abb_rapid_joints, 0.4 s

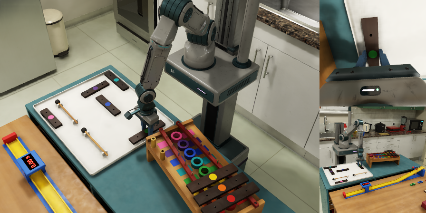R joints -25 44 -15 123 37 17 -21, 455 86 18, -1 0 -100, -2 -100 0, 35. Torso joints 551. Base. Camera 1128 944 1181, -48 -55 -68, -75 66 0
MoveAbsJ [-25.0,44.3,-14.8,123.3,37.1,17.2,-20.5], vmax, fine, tool0;
g_MoveTo 35.0;
Set_torso [550.7];
Set_base [0.0,0.0,0.0];

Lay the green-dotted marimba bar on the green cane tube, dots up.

MoveAbsJ [-28.2,40.2,-18.6,124.1,34.8,21.2,-18.1], vmax, fine, tool0;
g_MoveTo 0.0;
Set_base [-0.1,0.0,0.0];
